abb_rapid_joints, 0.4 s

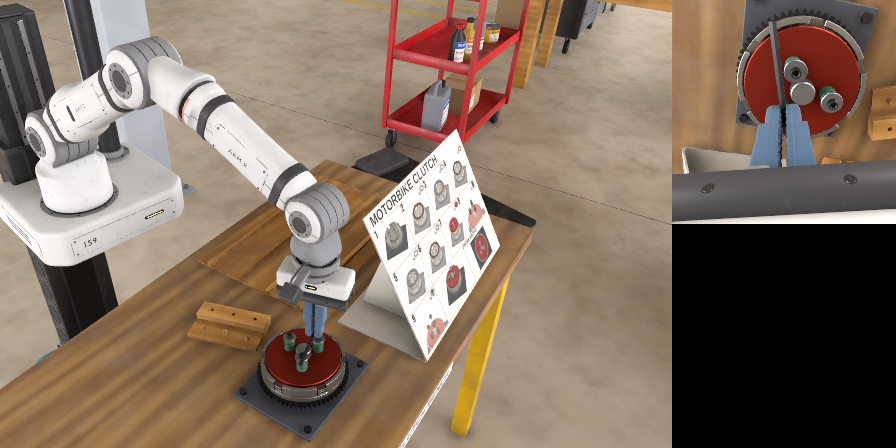R joints -6 53 61 0 67 69, 749 66 140, -1 0 -100, -89 -45 1, 4. Torso joints 491. Base. Camera 1215 -395 803, -56 60 -57, 72 69 3
MoveAbsJ [-5.6,52.5,60.9,-0.2,67.2,69.0], vmax, fine, tool0;
g_MoveTo 3.9;
Set_torso [491.4];
Set_base [0.0,0.0,0.0];

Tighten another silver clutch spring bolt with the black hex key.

MoveAbsJ [-5.3,51.8,62.5,0.2,66.2,86.3], vmax, fine, tool0;
g_MoveTo 0.0;
Set_base [-0.1,0.0,0.0];
